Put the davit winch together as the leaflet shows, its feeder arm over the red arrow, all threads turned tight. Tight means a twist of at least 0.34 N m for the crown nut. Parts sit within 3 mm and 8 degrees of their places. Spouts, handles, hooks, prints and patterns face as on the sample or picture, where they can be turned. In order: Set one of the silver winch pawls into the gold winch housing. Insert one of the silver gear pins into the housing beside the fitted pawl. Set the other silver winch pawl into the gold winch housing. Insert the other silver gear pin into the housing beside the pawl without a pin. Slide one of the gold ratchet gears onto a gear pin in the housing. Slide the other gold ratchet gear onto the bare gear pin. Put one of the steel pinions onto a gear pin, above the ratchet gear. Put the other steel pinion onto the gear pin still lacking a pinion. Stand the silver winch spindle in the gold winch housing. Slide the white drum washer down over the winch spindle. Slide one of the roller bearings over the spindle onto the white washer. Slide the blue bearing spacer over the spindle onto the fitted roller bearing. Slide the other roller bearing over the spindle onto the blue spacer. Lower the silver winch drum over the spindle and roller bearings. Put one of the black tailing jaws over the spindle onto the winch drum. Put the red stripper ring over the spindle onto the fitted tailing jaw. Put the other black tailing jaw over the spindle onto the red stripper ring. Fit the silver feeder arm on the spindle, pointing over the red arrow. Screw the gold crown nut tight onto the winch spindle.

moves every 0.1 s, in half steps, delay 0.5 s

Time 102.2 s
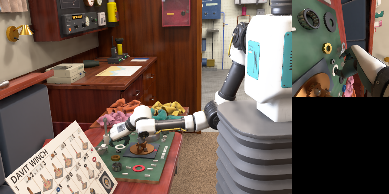C517 R458659577490581558402501481024t515520624i515574625m506544574r490540566l479539559e564613541

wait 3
R502498499t500503500i500496500
R502500499t501513498i502487498m500500498r500500498l500500498
Rt500506499i500494499m501500500r499500500l500499500
R501502497t501515497i502486497m500500498r500500498l500500498
Rt499494501i499506501m500500502r500500501l500500501
R501502497r500500501
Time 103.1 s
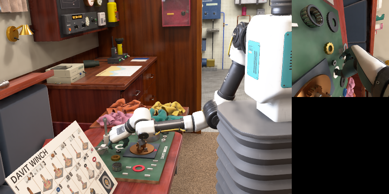C517 R458661577489581558402501480024t515520624i515574625m506544574r490540566l479539559e564613541

Rm500500502
R501502497r500500501
R499502498
R502506499
R502510499
